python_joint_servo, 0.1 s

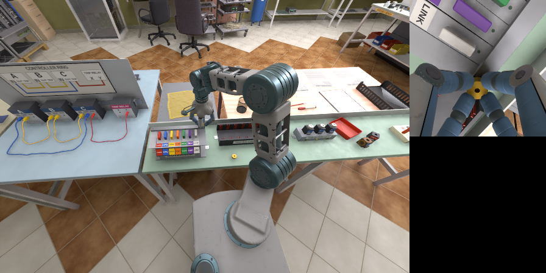R joints 34 -66 18 100 0 62 45, 522 115 163, 0 0 -100, 98 -22 0, 18, tips 0 -19 156, 19 0 157, 0 18 157, -19 0 156. Torso joints 575. Base. Camera 13 155 738, 59 -6 -81, -10 -99 0
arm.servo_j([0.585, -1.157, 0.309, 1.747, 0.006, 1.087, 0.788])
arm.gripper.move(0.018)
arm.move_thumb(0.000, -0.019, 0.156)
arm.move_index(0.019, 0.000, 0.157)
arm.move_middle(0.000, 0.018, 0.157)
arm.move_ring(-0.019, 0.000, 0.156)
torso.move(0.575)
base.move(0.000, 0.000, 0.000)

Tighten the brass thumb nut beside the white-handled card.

arm.servo_j([0.585, -1.154, 0.304, 1.754, 0.002, 1.082, 0.815])
arm.gripper.move(0.004)
arm.move_thumb(0.000, -0.008, 0.151)
arm.move_index(-0.002, -0.001, 0.145)
arm.move_middle(0.001, -0.001, 0.146)
arm.move_ring(-0.002, -0.001, 0.147)
